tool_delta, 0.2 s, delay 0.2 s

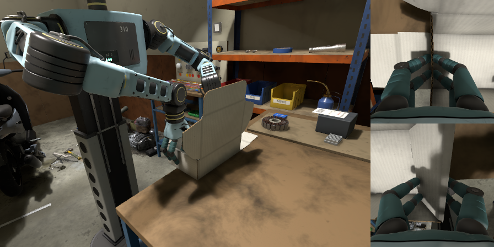R -40 366 593, 3 100 4, -73 5 -68, 43, tips 18 -30 130, 19 29 130, -19 29 130, -19 -28 130. L 135 368 714, 21 95 -22, -73 0 -69, 0, tips 17 7 131, 19 -7 129, -19 -7 129, -19 7 129. Base. Camera 1257, -2 39 92, 100 6 0

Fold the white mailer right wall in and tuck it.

R501506509475501500480t500509499i500488498m500488498r500512498 L500500501500500500500t500490496i500514493m500518490r500482490 B500500500
